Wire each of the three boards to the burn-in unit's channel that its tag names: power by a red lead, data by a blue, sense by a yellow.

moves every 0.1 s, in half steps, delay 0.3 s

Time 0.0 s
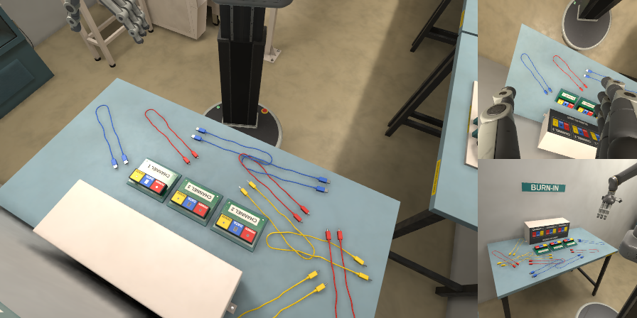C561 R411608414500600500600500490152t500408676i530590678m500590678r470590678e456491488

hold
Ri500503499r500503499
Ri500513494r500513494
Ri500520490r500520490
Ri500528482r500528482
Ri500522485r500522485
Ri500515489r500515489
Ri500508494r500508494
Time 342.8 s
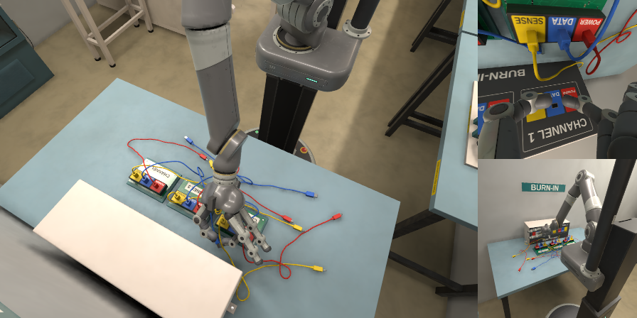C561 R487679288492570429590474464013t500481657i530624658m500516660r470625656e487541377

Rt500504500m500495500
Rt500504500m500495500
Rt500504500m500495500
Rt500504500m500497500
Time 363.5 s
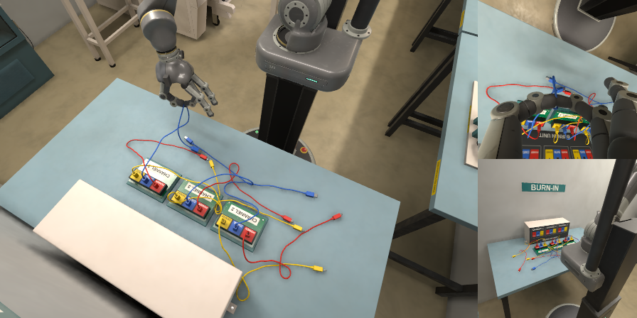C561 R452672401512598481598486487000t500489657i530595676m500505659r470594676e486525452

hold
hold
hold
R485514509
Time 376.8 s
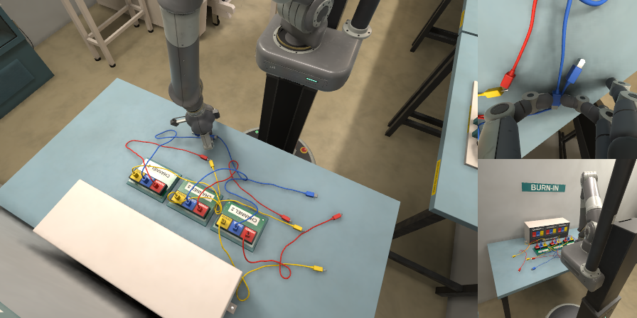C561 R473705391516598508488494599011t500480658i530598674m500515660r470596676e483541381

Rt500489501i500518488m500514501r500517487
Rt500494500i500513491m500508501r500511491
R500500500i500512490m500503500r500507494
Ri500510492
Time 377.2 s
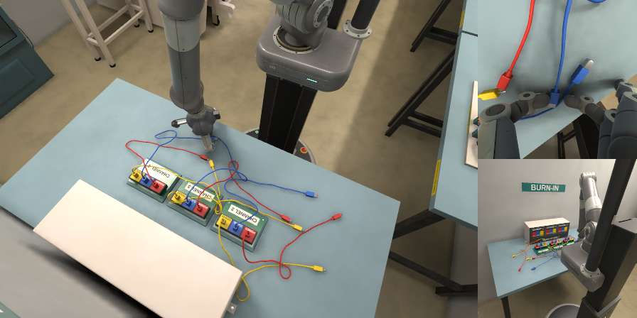C561 R474707391517598507488495599032t500471659i530613666m500526660r470618663e482542382

Ri500505496
Ri500501499
R500490500
R500472500
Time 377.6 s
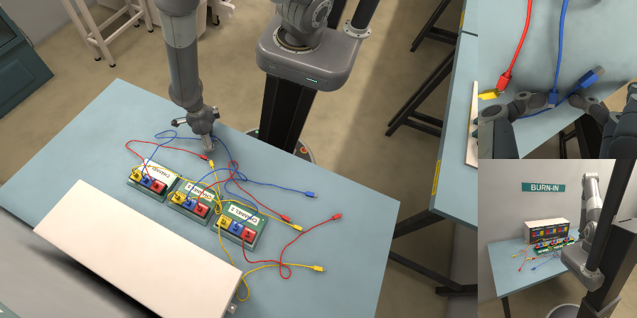C561 R474707391518598505489497599037t500469658i530626655m500529660r470624657e480542384

R500452500499502503500
R496436500496504509500
R494434501496506512500
R494442501496508512500
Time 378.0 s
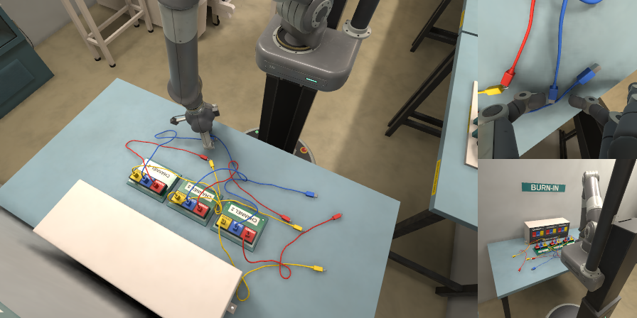C561 R473701391517598505489497599037t500469658i530625657m500529660r470624657e484537385

R494456501497508511500
R494470501499506505500
R496482500
R497494499500500500500
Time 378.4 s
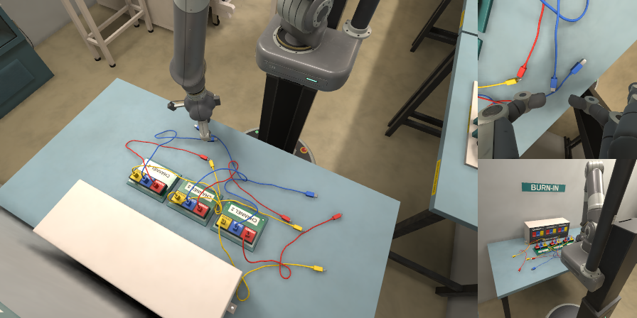C561 R472688392508600501495500600037t500469658i530625657m500529660r470624657e495524391

hold
hold
hold
hold
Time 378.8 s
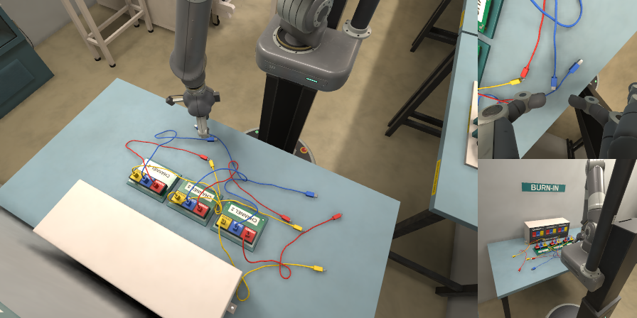C561 R471686391507600500496500600037t500469658i530625657m500529660r470624657e497523392

R501514497504498491500t500505500m500495500
R500530496507494477500
R499542494512490462500t500502500m500499500
R496546493516488453500t500501499i500498502m500498499r500498502
R499544494515488448500t500501500i500500501m500498500r500501500
R500542496513488448500t500499499i500499501m500497499r500500501
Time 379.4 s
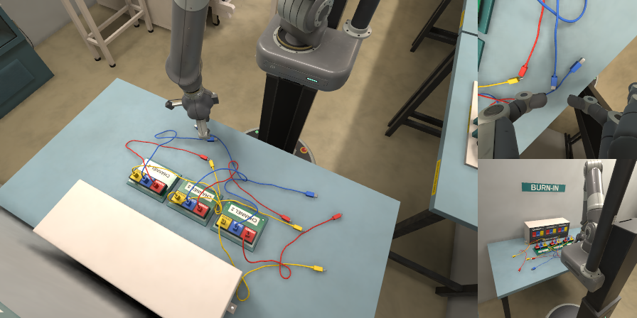C561 R472690391519598504493497600030t500472658i530625657m500525660r470624657e491532384

R499544498508490460500t500501499i500494505m500495498r500494505
R500548500506494475500t500501500i500499500m500499500r500499500
R503540498503498489500t500502500i500501499m500497500r500499501
R502528499t500500501i500507494m500501501r500506494
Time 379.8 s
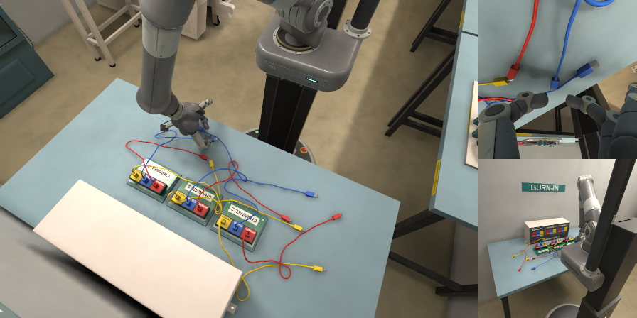C561 R472701390554582519480491598028t500472657i530621660m500523659r470623658e476555376

R500514500t500502499i500504496m500497499r500504496
Rt500503499i500498502m500496499r500498501
Ri500494505r500496504
Ri500492506r500496503
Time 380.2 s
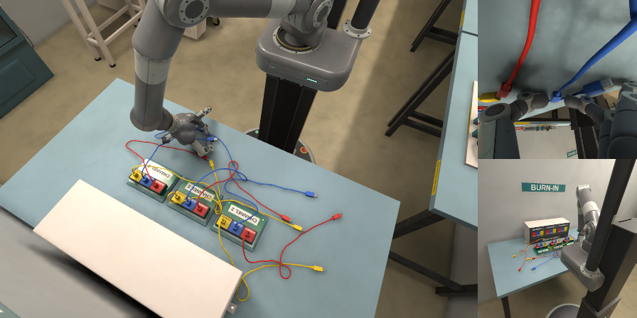C561 R472706389558579521479489597025t500474657i530621660m500522659r470620661e473563373

Rt500502501i500491507m500498500r500498502
Rm500498500r500496503
Rt500502501i500492506m500498500
Rt500503500m500498500r500498501
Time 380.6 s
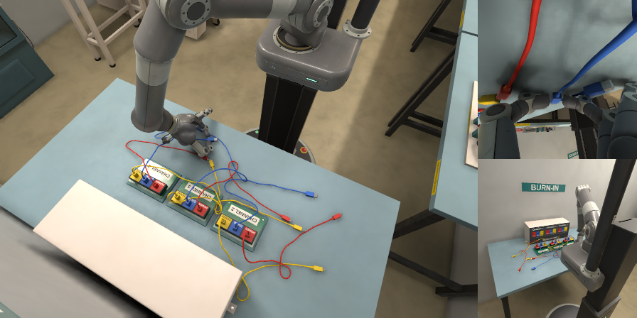C561 R472707390557579522479489597018t500476656i530620661m500518658r470614666e474563373

Rm500498500
Rm500498500r500501499
Rt500502500m500497499
hold
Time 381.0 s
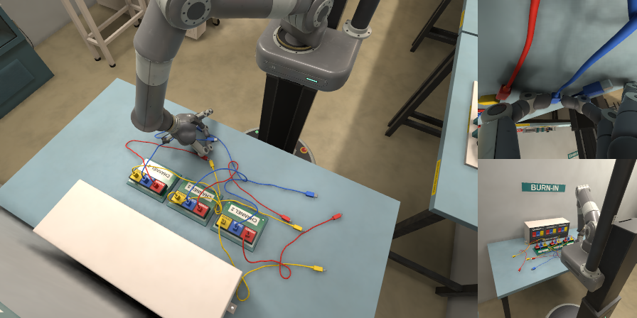C561 R472707390557579522479488597015t500478656i530620661m500516658r470609669e474563373

Rt500503500
hold
R501500502
R501492502m500497500
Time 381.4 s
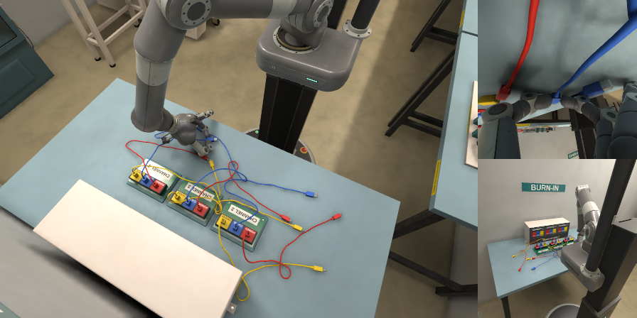C561 R472707390557579522479488597013t500479656i530620661m500515658r470607671e474563373

R500486500i500492506
R502482499i500492506m500496499
R502484499t500503499i500492505
R500488500t500502500i500494504m500497499
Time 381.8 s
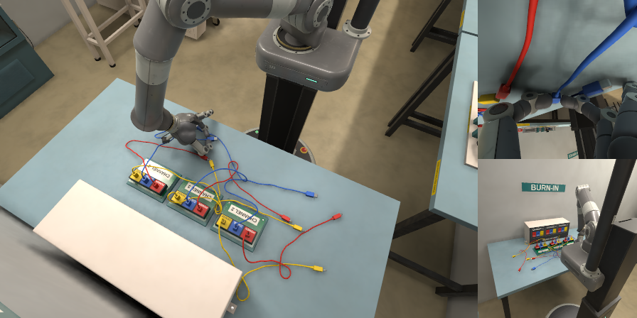C561 R472706390558579521479489597012t500480657i530617664m500515659r470607671e474561374

R498492501i500498501r500507495
Ri500499500m500498499r500508494
R500500500i500501499r500508494
Rr500507495
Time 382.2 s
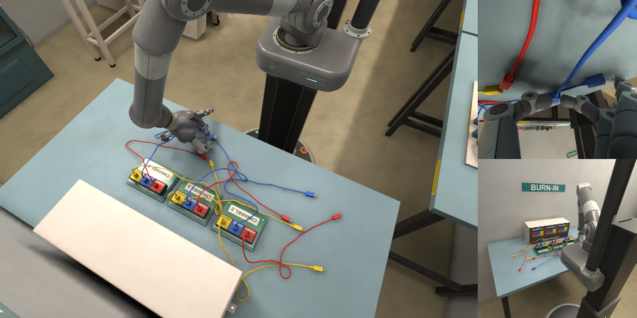C561 R472702390558579520479490597012t500480658i530608670m500515659r470607671e475559375

R500498500i500503498m500497499r500507495
R500488500t500504498i500501500m500493497r500505496
R502472499t500507497i500496502m500490495r500500499
R503456493498506501500i500492505r500496502
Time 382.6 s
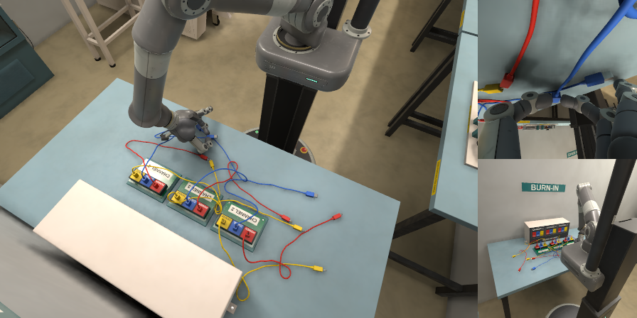C561 R472702390558579520479491597012t500480658i530608669m500515659r470611668e475559375

R504444488497516502500t500508496m500490495r500492505
R505446481491530505500i500492504r500492505
R507456477486546508500t500508496m500489495r500492505
R508462474486554508500t500509495i500495502m500486493r500492505
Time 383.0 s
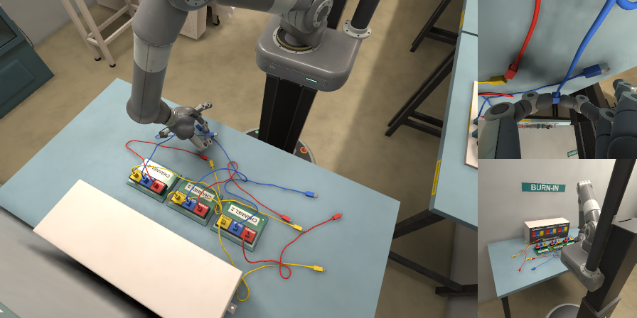C561 R472695389558580518482491598010t500481658i530604672m500514659r470612667e478550378

R507464473488556507500t500511494i500496502m500484491r500492504e510444562
R509464469490556506500t500512493m500482490
R510462463491554505500t500514492m500481489r500496502
R513458457491548505500t500515491m500479487r500496502
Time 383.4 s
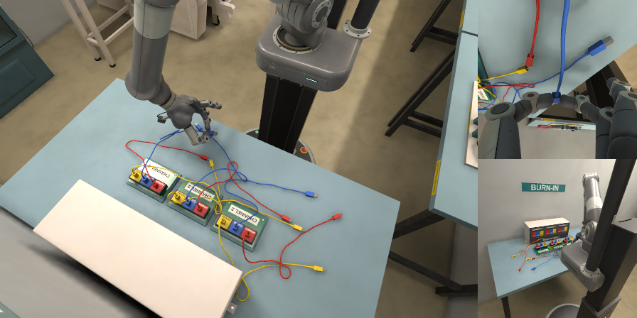C561 R474685383554584491517500598009t500481658i530597675m500514659r470602673e481537390

R514456449491544505500
R514452442493538507500
R516450438492532507500
R519450435491530505500
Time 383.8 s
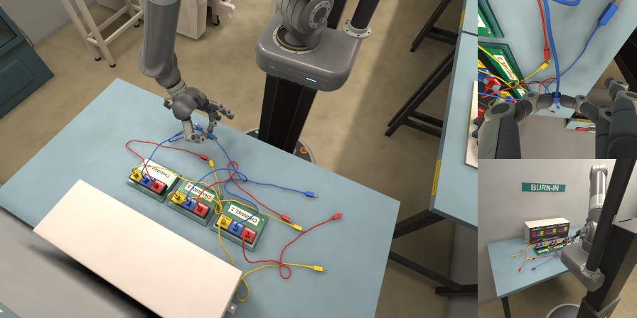C561 R476675371539584464557509582009t500481658i530595676m500514659r470596676e488526398

R516450434491530505500
R517454431491530505500
R517460429490530503500
R519466423492528502500
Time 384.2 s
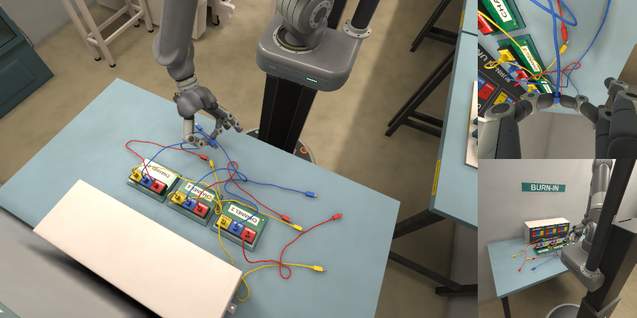C561 R479665359526584453573515567009t500481658i530595676m500514659r470595677e502516403

R517472420493526500500
R516480415495524499500
R514486412493524497500
R514492412495526496500
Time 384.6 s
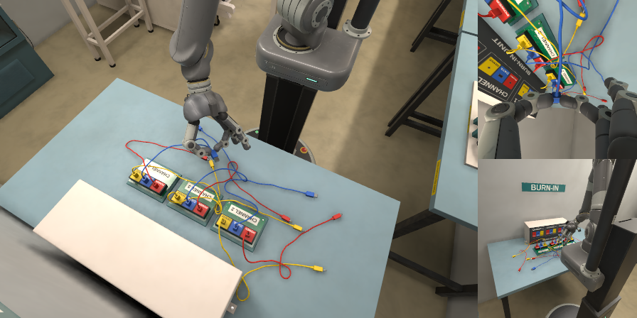C561 R483656340511581443587520546009t500481658i530595676m500514659r470595677e511511404

R515500413496526493500
R515504416497530490500
R510506421498536489500
R509506427499540487500
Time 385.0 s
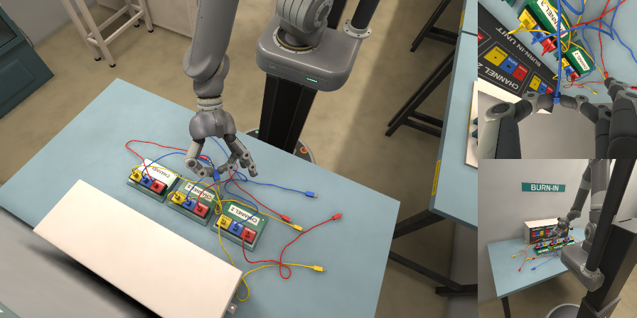C561 R486654323503580439594518530009t500481658i530595676m500514659r470595677e514512398

R509508434500544484500
R506510438500546481500
R503512444499544479500
R499516452500536484500
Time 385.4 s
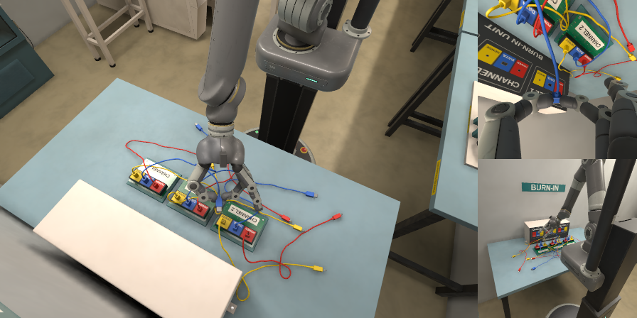C561 R488656306494579439600509502009t500481658i530595676m500514659r470595677e516515389

R496520458500524488500
R495520468500512496500
R492516479
R495508491t500514491i500499500m500481489
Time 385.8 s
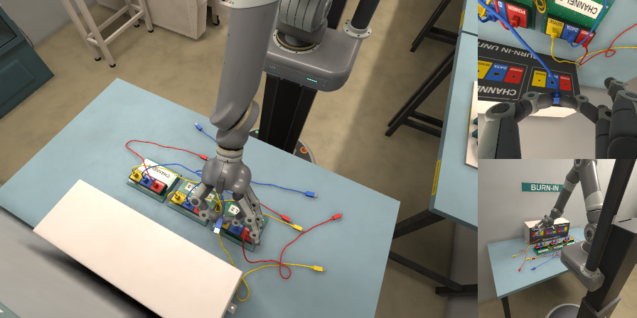C561 R489659294487581442596495472009t500481658i530595676m500514659r470595677e518520380

Rt500511493i500497501m500486493r500497501
Rt500507495i500497501m500491496
R500500500i500499501r500498500
Ri500501500r500501500
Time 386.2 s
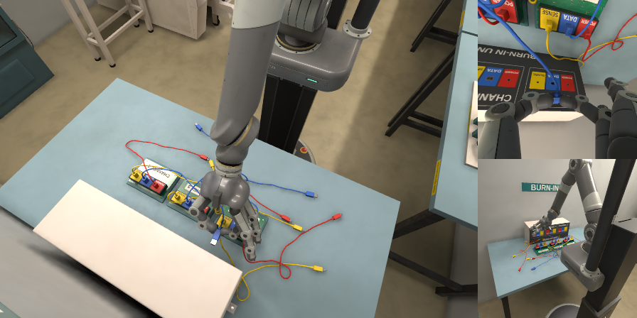C561 R487662290486581443595494469009t500481658i530594677m500514659r470594677e518522377

Rr500502499
hold
hold
R499516498499500498500
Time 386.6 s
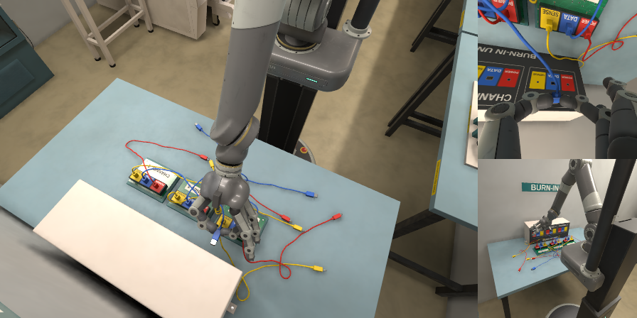C561 R487662290486581443595494469010t500481658i530593677m500514659r470594677e518522377

R499532498501500497500
R498542497
R497546495501500497500
R496544493501500497500
R495538491
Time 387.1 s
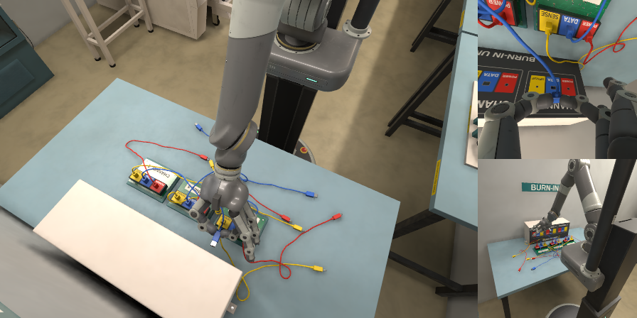C561 R487669289487581443595493469010t500481658i530593677m500514659r470594676e516525372

R494524487502500499500
R495512484
R494504487
R494500490
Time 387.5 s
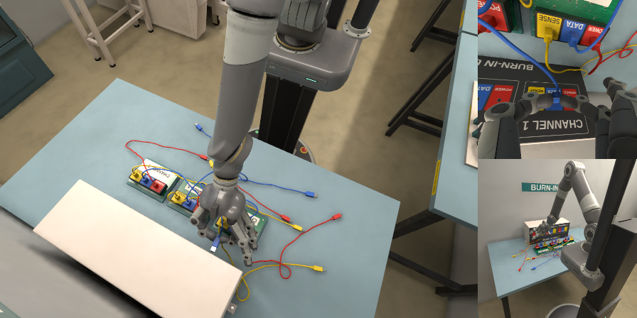C561 R486676287488582444595492469010t500481658i530593677m500514659r470594676e513532367

R495498491
R499500494
R499500494t500509495i500501499m500489495r500501500
Rt500510494m500486493
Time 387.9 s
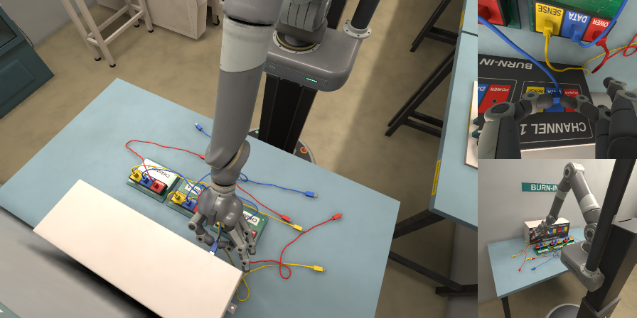C561 R485677285488582444595492469010t500481658i530593677m500514659r470594676e512533366

Rt500512493m500484492
Rt500513492m500482490
Rt500515491m500479488
R502500499504498495500
R503498501507498493500t500516491
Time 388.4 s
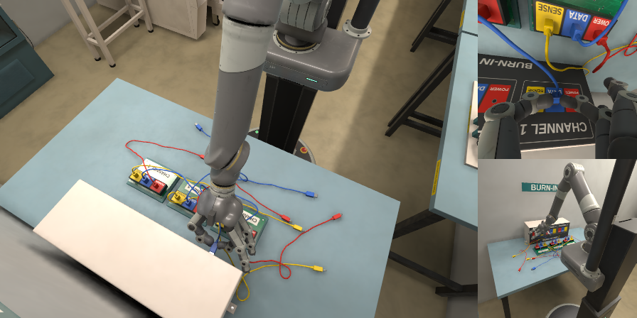C561 R485677285488582444595492468009t500481657i530594676m500514659r470595676e512533366

R500498500507500496500m500479488
R500500496503500498500t500514491m500481489r500499500
Rt500513492i500499501m500482490
R499502494m500481490
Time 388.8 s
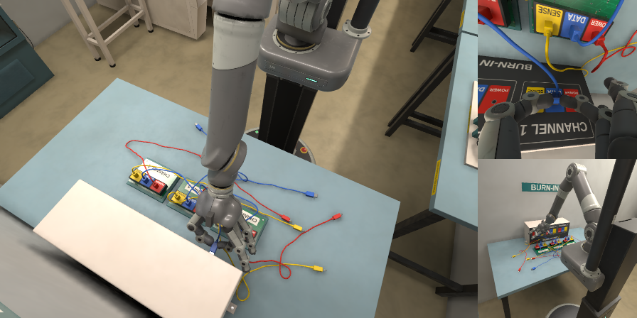C561 R485677285491584447594490468009t500482658i530594676m500514659r470595676e507533369

Rt500515491m500479488
Ri500500499m500478487
Ri500501499
hold
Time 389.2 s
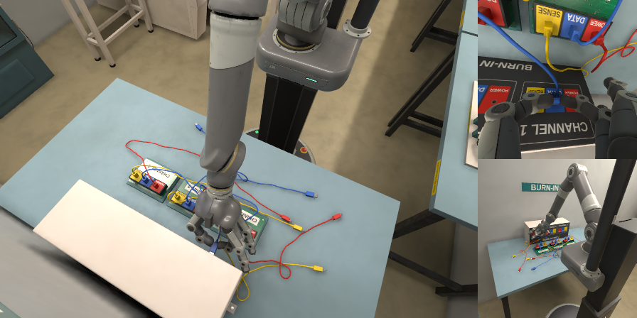C561 R485677285491585447594490468009t500482658i530594677m500514659r470594676e506533369

hold
R500502496
R502504496
hold
R505502497
hold
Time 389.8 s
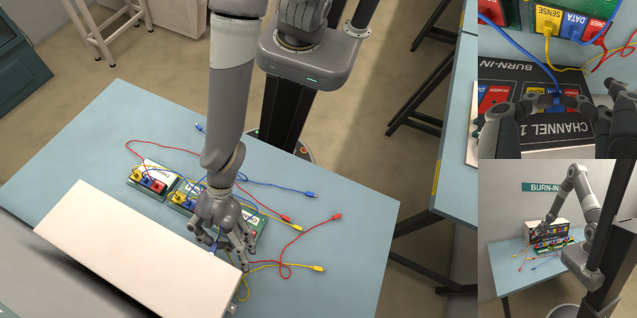C561 R485677285491585447594490468009t500482658i530594676m500514659r470594676e506533369

R504500495
R502498496
R501498497
hold
R499500498
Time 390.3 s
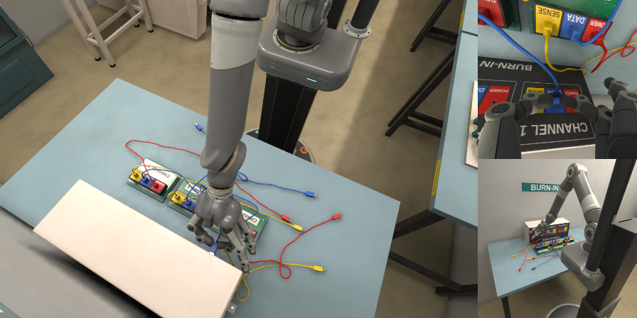C561 R485677285491585447594490468009t500482658i530594676m500514659r470594676e506533369

R499502498
hold
R501504497
R502504496
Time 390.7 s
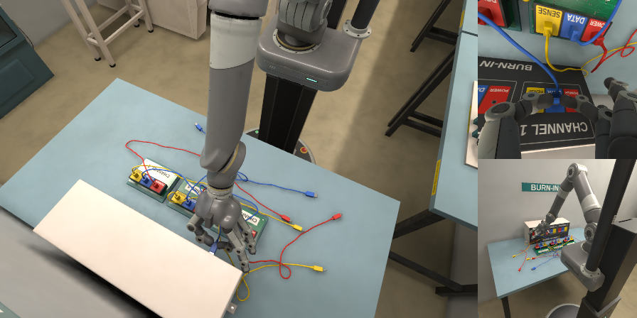C561 R485677285491585447594490468009t500482658i530594676m500514659r470594676e506533369

R501502495
R500500493
hold
R500500493
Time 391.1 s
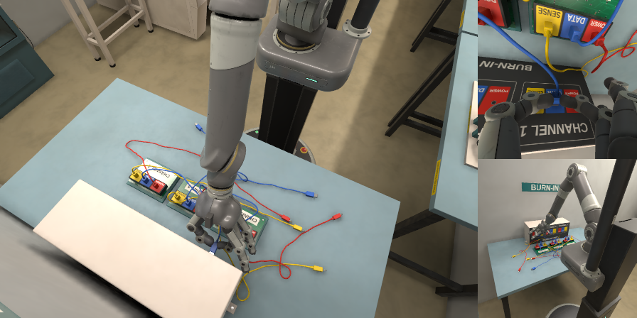C561 R485677285491585447594490468009t500482658i530594676m500514659r470594676e506533369

hold
hold
R505500504
R508496514
R511482522
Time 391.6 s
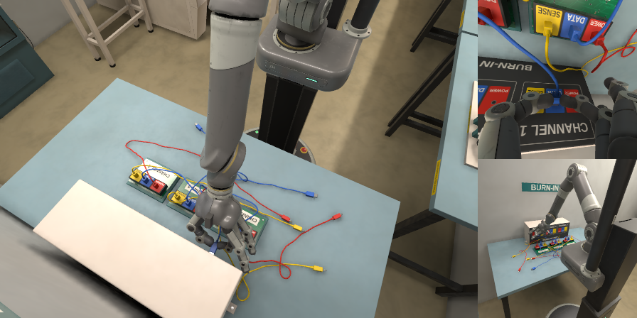C561 R485677285491585448594490468009t500482658i530594676m500514659r470594676e506533369

R509468523t500512492i500499501m500483491r500499500
R505458516t500509495i500497502m500488495r500497501
R503454510t500508495i500498501m500490496r500498501
R500458504i500499500m500489495r500501500
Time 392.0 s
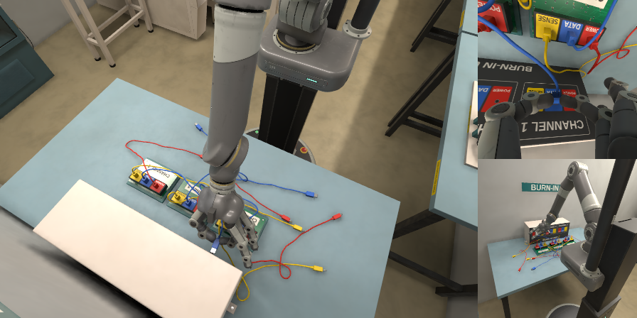C561 R487673289491584447594490469009t500482658i530594676m500514659r470594676e508529372

R499466503i500501499m500490495
R500476500t500507496
R500486500
R500494500i500501500
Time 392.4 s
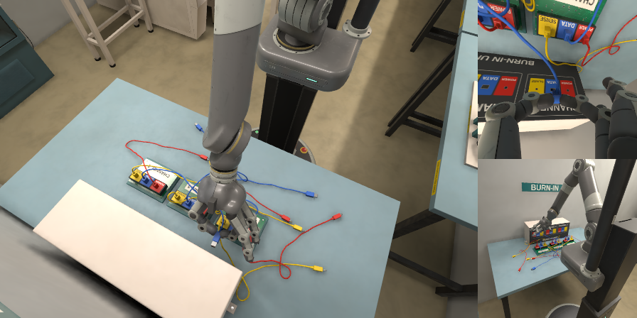C561 R487664290491585447594490469008t500482658i530592677m500514661r470593677e508524380

Rr500501500
hold
hold
hold
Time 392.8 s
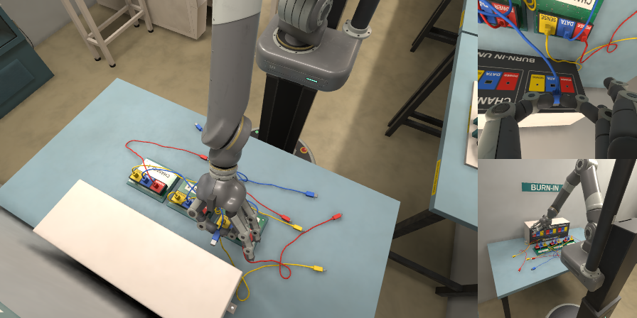C561 R487662290491585447594490469008t500482658i530594676m500514661r470595677e507523382

R500480500
R501458502500498500500
R506446513504492502500
R510448524508484505500
R514468531513474506500m500488493e459496560
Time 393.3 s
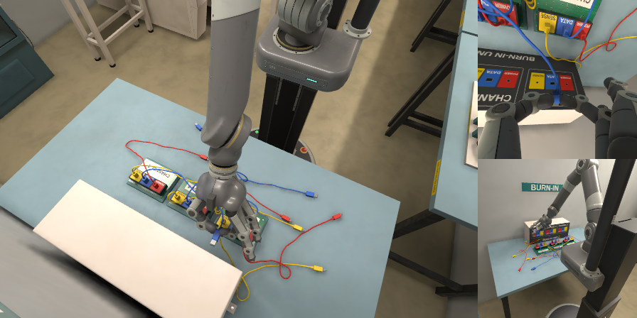C561 R487657290492585447595490469008t500482658i530594677m500514661r470595677e506521386

R516490535516464507500t500509495m500486491e449510547
R520502537519456507500t500510494m500483490
R523512545519454507500t500512493m500481488
R527520552516454504500t500513492m500479486
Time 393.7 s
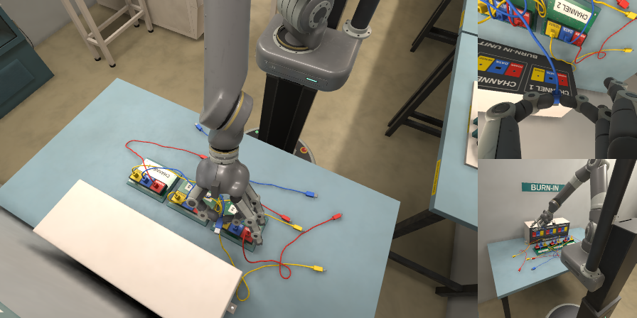C561 R491650298498589455600498491008t500482658i530594677m500514660r470595677e498519399

R530526557514458503500t500514492m500477485
R529530559511466503500t500514491
R531532563510472501500
R532534565509474499500
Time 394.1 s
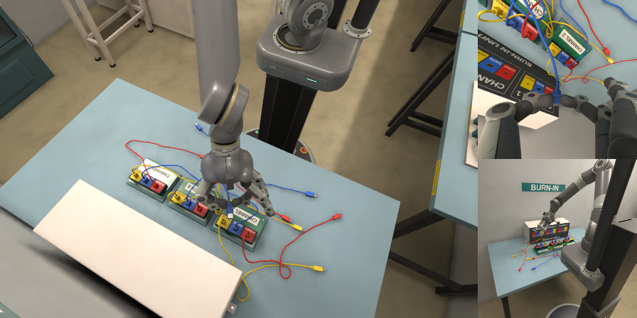C561 R496654308506594465598502521008t500482658i530594677m500514660r470595677e489523405

R532534565507474500500
R532532565507476500500
R532532565507476500500
R532534565507474500500
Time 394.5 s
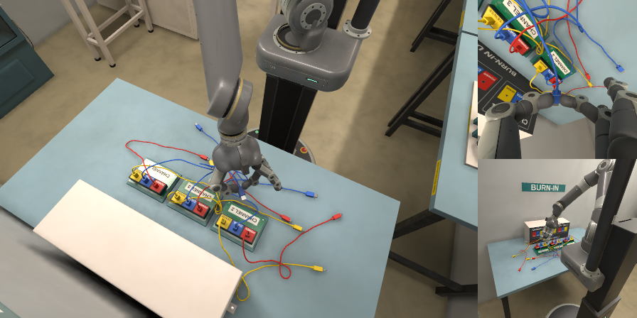C561 R504662324512596474590501543008t500482658i530594677m500514660r470595677e486524409

R532534565508474498500
R532534565508476498500
R532532565506476499500
R531532563505470497500
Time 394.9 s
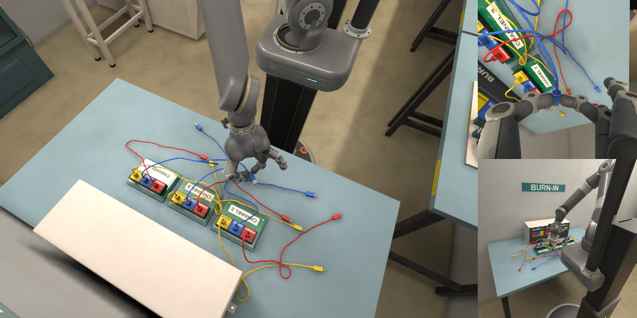C561 R511669337516597481581498558008t500482658i530594677m500514660r470595677e484526411

R529532559507464496500
R526532554507460493500
R524534546508456493500
R522536543506452491500
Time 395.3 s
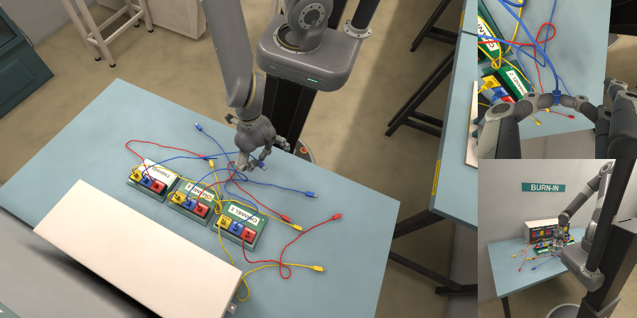C561 R518676351521597489566494575008t500482658i530594677m500514660r470595677e479529412

R519540540507450489500
R515546533506452487500
R514552527503456486500
R511554519504470491500
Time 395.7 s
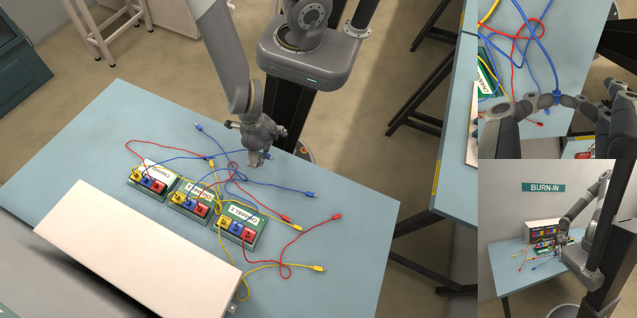C561 R523684361530595503534486593008t500482658i530594677m500514660r470595677e469541411

R506556510502486496500
R502548503
R500532500
R499524498
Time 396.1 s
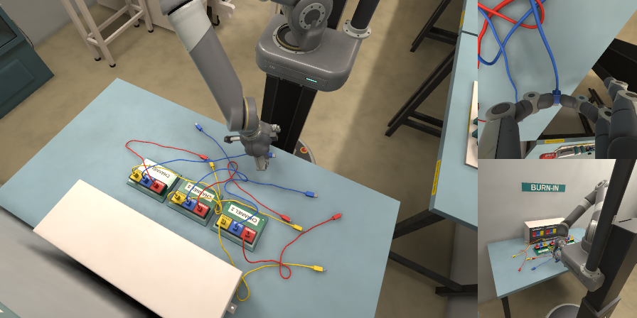C561 R525698366535593513509482598008t500482658i530594677m500514660r470595677e461555404

R500526500t500513493m500479486r500499500
R500524500t500509495i500498501m500484490r500498500
R498518501t500506497i500497501m500489493r500497501
R500512500t500503498i500499500m500494496r500499500
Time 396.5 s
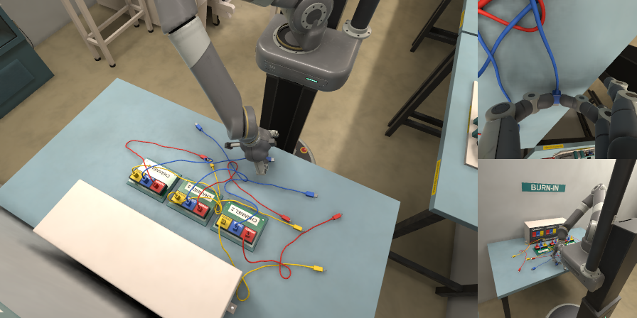C561 R525704366535593513510482598008t500482658i530594677m500514660r470594677e460560400

Rt500500501i500501499m500499500r500502500
Rt500498500m500501500
Rt500497500i500501500m500502500
Rt500495500m500504500
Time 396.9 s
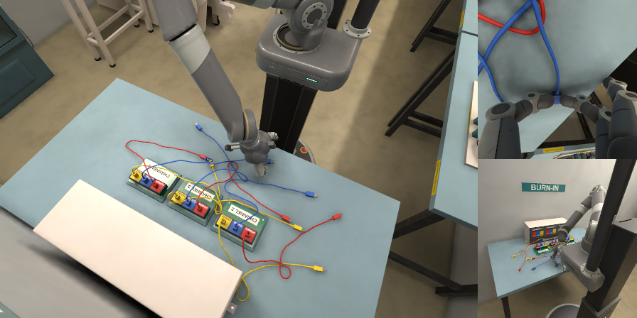C561 R525706366535593513510482598009t500482657i530593677m500514660r470593677e460562398

Rt500492500i500506497m500509500r500508496
Rt500494500i500515493m500510500r500516491
Ri500527483m500507500r500517490
Ri500521486m500502500r500516490
